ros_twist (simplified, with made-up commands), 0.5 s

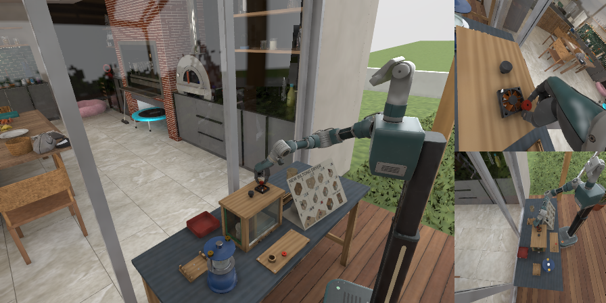R 605 39 1026, 2 -1 -100, 91 42 1, 10, tips 16 29 125, 15 64 126, 6 45 69, -10 42 62, -22 40 56. Base. Camera 177 1203 1803, 43 -79 -43, -89 -46 -5

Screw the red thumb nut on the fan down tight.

twist: {linear: {x: 0.000, y: 0.000, z: 0.000}, angular: {x: 0.00, y: 0.00, z: 0.00}}
gripper: {position: 0.011}
thumb: {thumb_x: -0.032, thumb_y: 0.002, thumb_z: 0.000}
index: {index_x: 0.029, index_y: -0.003, index_z: 0.000}
middle: {middle_x: 0.000, middle_y: 0.000, middle_z: 0.000}
ring: {ring_x: 0.000, ring_y: 0.000, ring_z: 0.000}
little: {little_x: 0.000, little_y: 0.000, little_z: 0.000}
cmd_vel: {linear: {x: 0.000, y: 0.000}, angular: {z: 0.000}}
